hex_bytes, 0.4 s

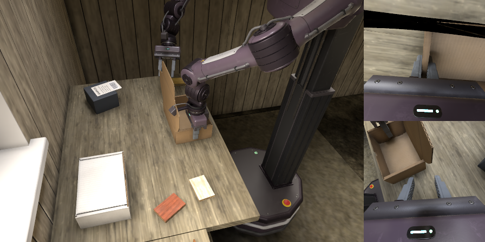R -60 633 1009, -6 74 -67, -99 1 10, 44. L 59 733 739, 0 100 -1, -28 1 96, 9. Base. Camera 1565, 1 67 74, 100 -1 0

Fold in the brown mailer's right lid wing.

921A978B3B0FA81568996804802802800800800F11800800800
